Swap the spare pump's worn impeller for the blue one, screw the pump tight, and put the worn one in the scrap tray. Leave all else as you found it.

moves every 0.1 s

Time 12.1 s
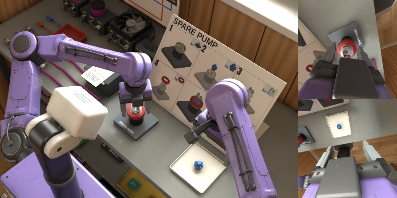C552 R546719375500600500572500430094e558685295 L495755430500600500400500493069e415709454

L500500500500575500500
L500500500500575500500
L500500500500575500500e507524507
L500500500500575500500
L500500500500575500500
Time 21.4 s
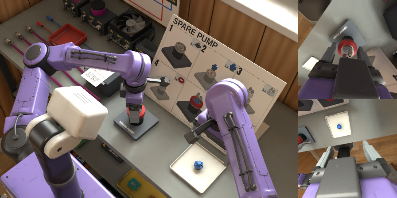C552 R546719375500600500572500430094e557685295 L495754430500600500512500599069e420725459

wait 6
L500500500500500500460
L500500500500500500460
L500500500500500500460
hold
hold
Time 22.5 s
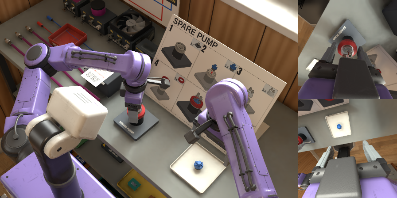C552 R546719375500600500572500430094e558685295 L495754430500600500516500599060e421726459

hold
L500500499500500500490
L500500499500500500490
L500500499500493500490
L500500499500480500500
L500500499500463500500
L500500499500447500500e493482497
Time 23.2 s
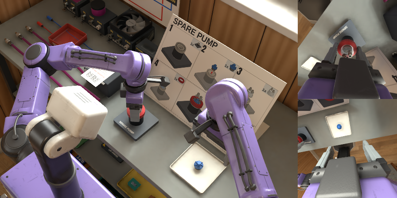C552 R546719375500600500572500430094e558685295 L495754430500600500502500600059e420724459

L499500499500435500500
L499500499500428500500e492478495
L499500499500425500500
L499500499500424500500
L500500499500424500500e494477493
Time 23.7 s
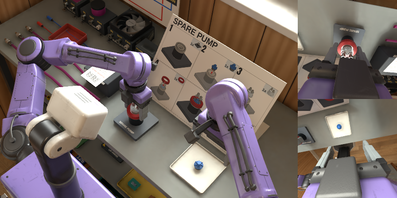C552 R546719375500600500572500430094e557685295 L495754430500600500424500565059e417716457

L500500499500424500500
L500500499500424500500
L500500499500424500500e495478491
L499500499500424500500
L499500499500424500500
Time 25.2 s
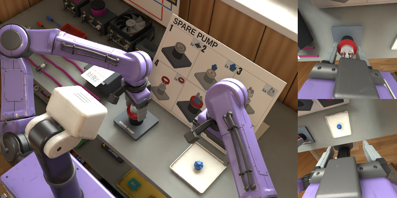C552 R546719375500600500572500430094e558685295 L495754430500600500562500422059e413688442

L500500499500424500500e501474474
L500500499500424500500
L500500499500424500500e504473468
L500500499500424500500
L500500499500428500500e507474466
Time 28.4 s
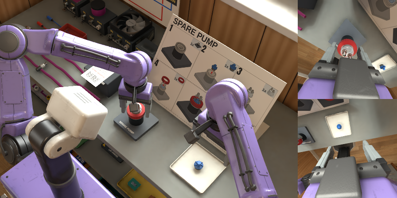C552 R546719375500600500572500430094e558685295 L495754430500600500595500469069e413683436

L500500501500575500500
L500500500500575500500
L500500501500575500500e500527522
L500500500500575500500
L500500500500575500500e502528520
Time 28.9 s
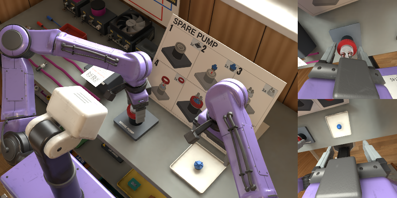C552 R546719375500600500572500430094e558685295 L495754430500600500526500404069e413693445

L500500500500575500500
L500500500500575500500
L500500500500575500500e503525514
L500500500500575500500
L500500500500575500500
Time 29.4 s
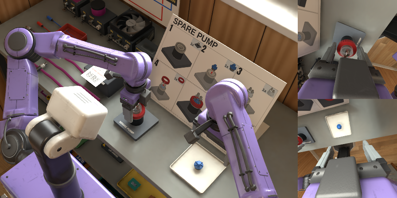C552 R546719375500600500572500430094e558685295 L495754430500600500435500424069e414702451

L500500501500575500500e505525512
L500500500500575500500
L500500500500575500500
L500500500500575500500e506524509
L499500500500575500500
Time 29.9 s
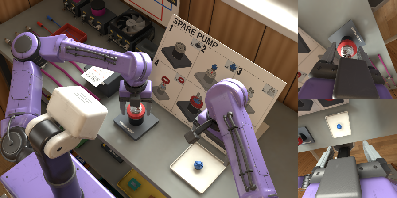C552 R546719375500600500572500430094e558685295 L495754430500600500401500512069e416711455

L499501500500575500500
L500501500500575500500e507524507
L500500500500575500500
L500500500500576500500
L500500500500571500500e508524505
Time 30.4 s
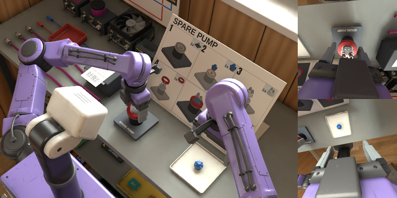C552 R546719375500600500572500430094e557685295 L495754430500600500455500589069e419719458

L500500500500564500500
L500500500500549500500
L500500500500531500500
hold
hold
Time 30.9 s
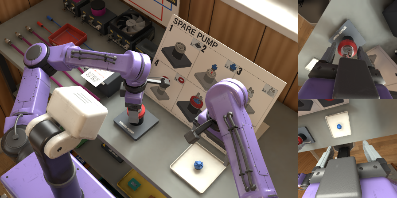C552 R546719375500600500572500430094e557685295 L495754430500600500515500599069e421725459

L500500500
hold
hold
L500500500500500500460
L500500500500500500460
L500500500500500500460
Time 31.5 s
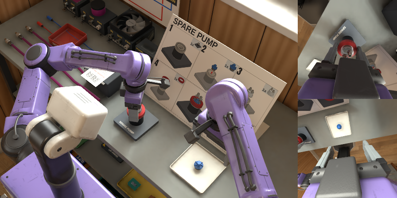C552 R546719375500600500572500430094e557685295 L495754430500600500517500599059e421726459

L500500499500500500490
L500500499500492500490
L500500499500479500490
L500500499500461500500e496488498
L500500499500444500500
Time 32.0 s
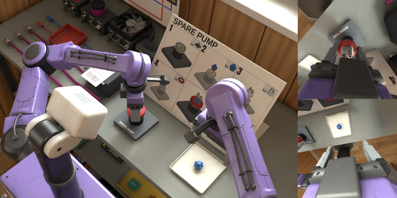C552 R546719375500600500572500430094e557685295 L495754430500600500494500600059e420724458

L500500499500431500500
L500500499500424500500e492477495
L500499499500421500500
L500499499500420500500
L500499499500420500500e494475492
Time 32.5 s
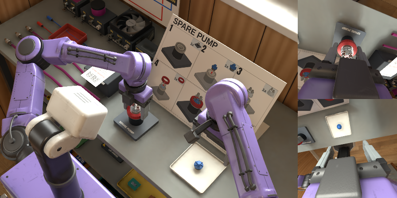C552 R546719375500600500572500430094e557685295 L495754430500600500414500551059e417715457

L500499500500419500500
L500499500500419500500e494477491
L500499500500419500500
L500499500500420500500
L500499499500420500500e495476489
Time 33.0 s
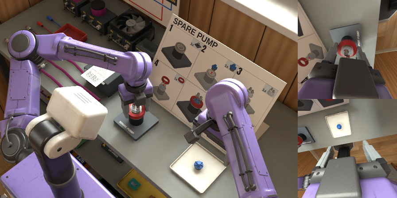C552 R546719375500600500572500430094e557685295 L495754430500600500413500451059e415706453

L500499499500420500500
L499499499500420500500
L499499499500420500500e496475485
L499499499500421500500
L499499499500421500500e498475483
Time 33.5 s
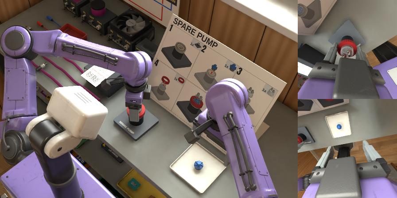C552 R546719375500600500572500430094e558685295 L495754430500600500497500400059e413697448

L499499499500421500500
L499499499500420500500e499472478
L499499499500420500500
L499499499500420500500e501471473
L499499499500420500500
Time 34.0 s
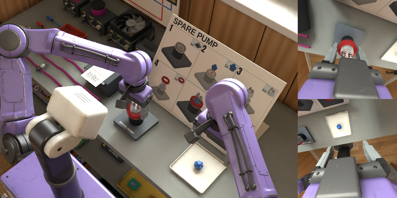C552 R546719375500600500572500430094e558685295 L495754430500600500585500447059e413686440

L499499499500420500500e504471469
L500498499500420500500
L500497499500425500500e506473465
L500497499500432500500
L500496499500448500500
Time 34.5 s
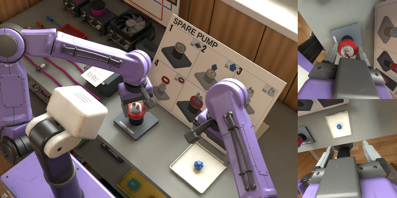C552 R546719375500600500572500430094e557685295 L495754430500600500591500541059e415675427

L499497500500467500500
hold
hold
L500500500
hold
hold
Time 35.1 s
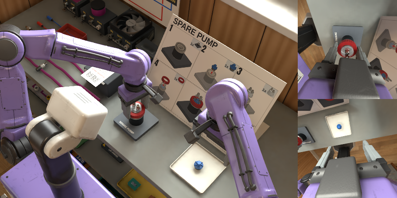C552 R546719375500600500572500430094e557685295 L495753430500600500581500559059e416672422

L500492499
L500483500e495499499
L500471500500502500500e493498497
L501463499500505500500e493498496
L503461493500511500500e495498495
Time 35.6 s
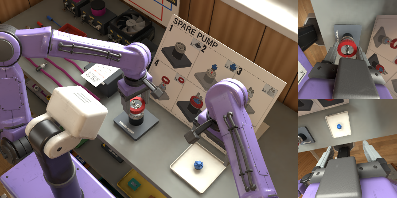C552 R546719375500600500572500430094e558684295 L495745430501600500582500557059e414672421

L507463486500517500500e499502502
L511472477500522500500e505504508
L515482470500524500500e511504509
L518494466500525500500e517505510
L519502463500525500500e521507513
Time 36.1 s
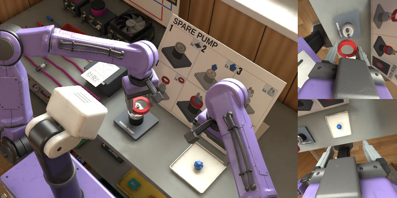C552 R546719375500600500572500430094e558684295 L500737421500600500595500532059e416672423

L519508462500525500500e523508513
L518513463499525500500e524508511
L517518465499524500500e525507507
L516523468499525500500e525507506
L514529472500525500500e525508508
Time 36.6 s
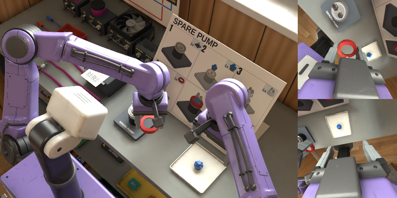C552 R546719375500600500572500430094e557685295 L507742408500600500600500500059e425675426

L512533476500525500500
L509537481500525499500
L507539485499524499500
L505541489499524499500
L503541493499523500500
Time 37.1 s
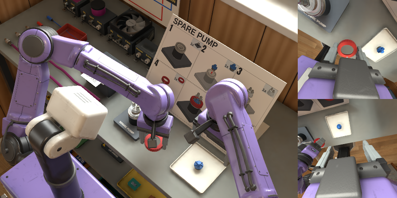C552 R546719375500600500572500430094e558684295 L510757401500600500595500468059e433679430

L502537496500519500500
L501530498500514500500
L500520499
hold
hold
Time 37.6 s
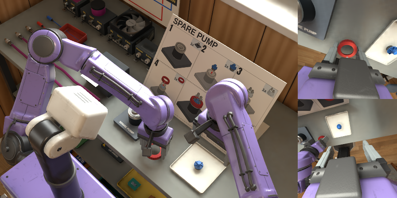C552 R546719375500600500572500430094e558684295 L510766400500600500589500454059e438683433

hold
hold
L500504500
L500508500
L500511500
L500511500
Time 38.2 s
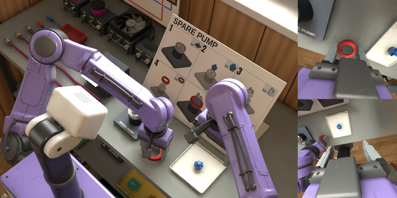C552 R546719375500600500572500430094e558684295 L510768400500600500589500454059e439684433

hold
hold
hold
hold
L499501500500500500511
hold
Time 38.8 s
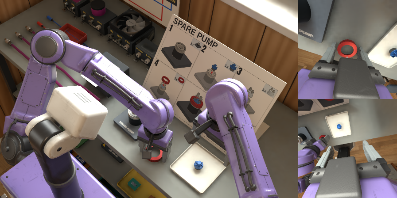C552 R546719375500600500572500430094e558684295 L510770400500600500589500454070e439684433

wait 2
L500496500
L500487500
L500475501
L499462502e486492496
L497451506e480491496
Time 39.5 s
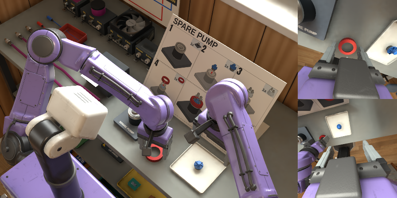C552 R546719375500600500572500430094e558684295 L510764401500600500589500454070e437682432

L494441512e474490496
L488439523e469492499
L482442535e463495503
L476452546e460501508
L472464556e459507512
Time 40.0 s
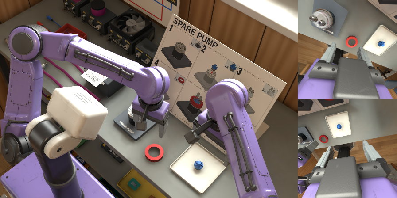C552 R546719375500600500572500430094e558685295 L506743409501600500589499454070e425680433

L470478558e461512515
L472490555e466514515
L477501544e474514514
L484511531501500501500e483513512
L491514518
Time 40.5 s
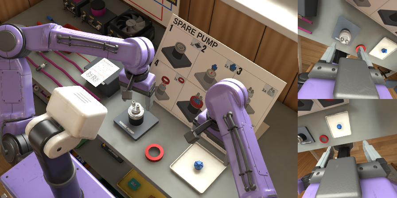C552 R546719375500600500572500430094e558685295 L496738428501600499589499454070e413685438

L495512509
hold
L499503501
hold
hold
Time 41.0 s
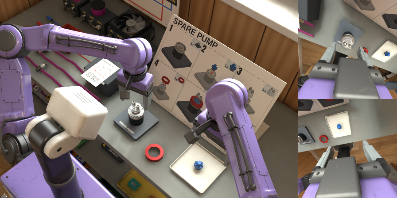C552 R546719375500600500572500430094e558685295 L495741430500600500589500454070e412686440

hold
L500508500500500500484
L500515500
L500524500
L500527500
L500525500
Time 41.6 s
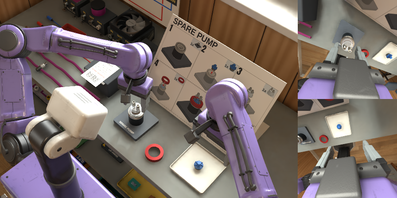C552 R546719375500600500572500430094e557685295 L495747430500600500589500454054e412687441

L500521500
hold
L500507499
hold
hold
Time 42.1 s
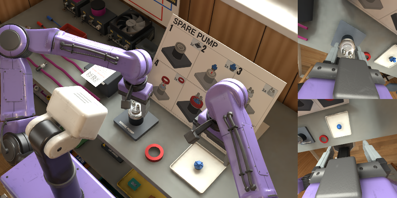C552 R546719375500600500572500430094e557685295 L495752430500600500589500454054e413689442

L500500500
hold
L500500500500500500460
L500500500500500500460
L500500500500500500460
L500500500500500500490
L500498500500500500490e500502502
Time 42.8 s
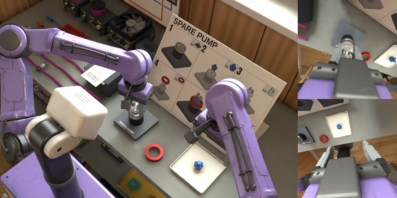C552 R546719375500600500572500430094e557685295 L495752430500600500589500454036e413689442

L500492500500500500490e499500500
L501483500e499497498
L503472499e501492493
L508465496e506487489
L522473489e521486488
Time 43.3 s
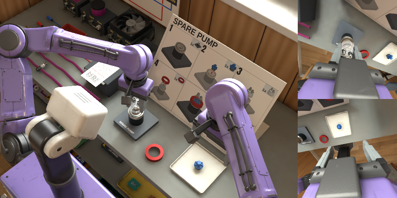C552 R546719375500600500572500430094e558685295 L496746430500600500589500454036e413687441

L537488482e538487488
L547510478e550493491
L552528476e555500494
L551539476e555506495
L548543477e553510496
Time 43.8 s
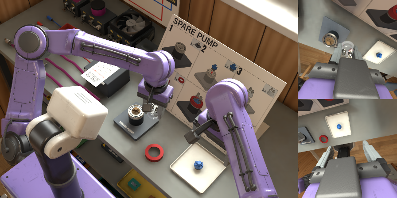C552 R546719375500600500572500430094e557685295 L512748423499600500589501454036e430685437

L542542479e547512496
L535539483e540513496
L524534488e529512498
L515528493e518510500
L507519496e509507502
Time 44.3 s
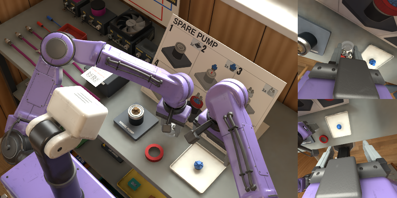C552 R546719375500600500572500430094e558684295 L524762416499600500589501454036e445689436

hold
hold
hold
hold
L500505500
L500509500
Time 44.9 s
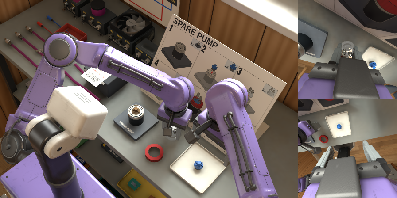C552 R546719375500600500572500430094e558684295 L525765416500600500589500454036e446690436

L499512500
L499511500
hold
L500504500
hold
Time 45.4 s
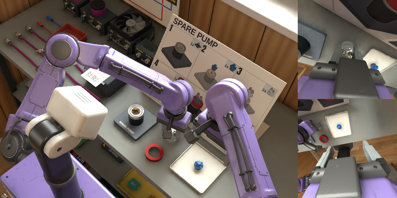C552 R546719375500600500572500430094e558684295 L525768416500600500589500454036e446691436

hold
L500501500500500500516
hold
hold
hold
L500498500
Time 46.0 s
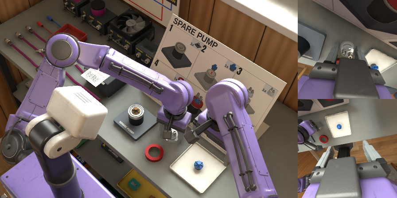C552 R546719375500600500572500430094e558684295 L525769416500600500589500454052e447691436

L500492500
L500484500
L500472500e494492496
L499462501e491489494
L493452504e484486495
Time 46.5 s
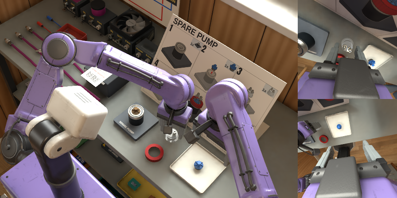C552 R546719375500600500572500430094e558684295 L525761416500600500589500454052e445689435

L484447508e475484496
L470451514e462485501
L456461520e451490507
L446476525e443496512
L442488527e440502514
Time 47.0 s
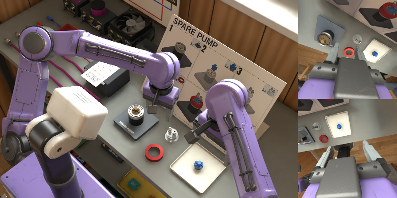C552 R546719375500600500572500430094e558685295 L512745423501600500589499454052e431684436

L445496526e444507513
L452501522e452510511
L463506516
L475510511
L485510506
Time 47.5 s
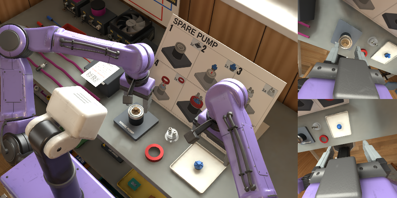C552 R546719375500600500572500430094e557685295 L496746430501600500589499454052e414687441

hold
hold
hold
hold
L500506501500500500476
L500511501
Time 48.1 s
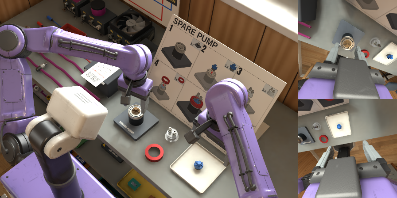C552 R546719375500600500572500430094e557685295 L495747430500600500589500454048e412688441

L500515501
L500514501
L500510500
hold
hold
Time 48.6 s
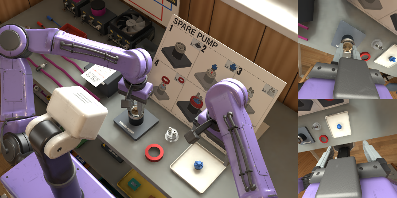C552 R546719375500600500572500430094e557685295 L495752430500600500589500454028e412689442

hold
hold
L500500500500500500472
hold
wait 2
L500495500
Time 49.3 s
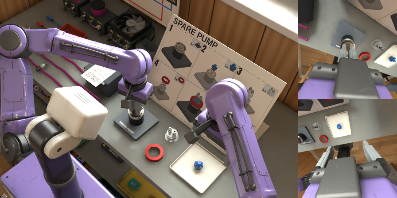C552 R546719375500600500572500430094e557685295 L495752430500600500589500454011e412689442

L500487500
L498476502e496495496
L495466506e493494494
L488461516e486496495
L479462529e478501497
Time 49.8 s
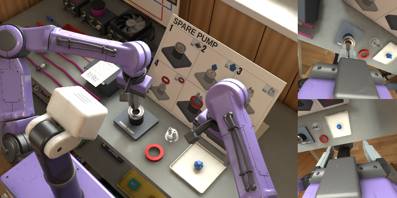C552 R546719375500600500572500430094e557685295 L494744432500600500589500454011e410688441

L470469541e471507501
L463480551e467515505
L459491556e465521507
L457500559e466526508
L456506560e468528508
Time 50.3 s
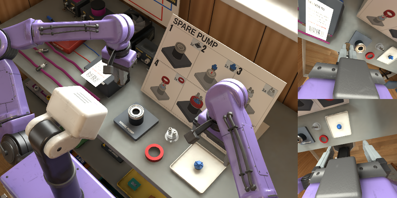C552 R546719375500600500572500430094e558685295 L482736450501600500589499454011e398693442

L456509560e470529508
L456510560e473529507
L456510560
L455510560
L455510560
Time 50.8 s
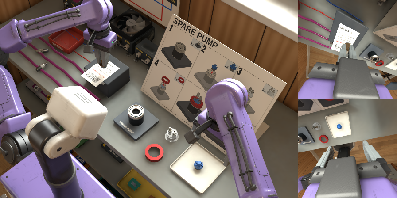C552 R546719375500600500572500430094e558685295 L465739472501600499589499454011e388704445

L455510560
L456510560e490520504
L456511560e494518505
L456510560e498516506
L455511560
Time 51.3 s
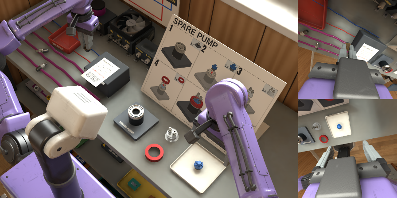C552 R546719375500600500572500430094e558684295 L449742495501600499589499454011e385711447

L455510560
L456510559
L457511558
L461513553
L467517545
